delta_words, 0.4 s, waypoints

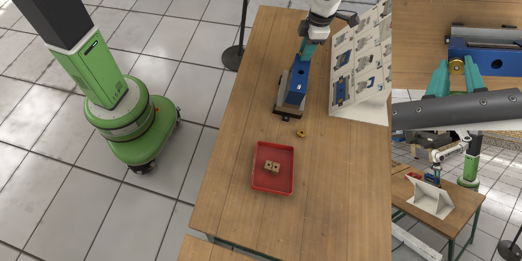R 319 580 600, 0 100 0, -9 0 -100, 28. Base. Camera 1561, -7 87 48, 100 8 0

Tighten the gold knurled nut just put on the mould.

R up 1 cw 6 open 15 B500500500
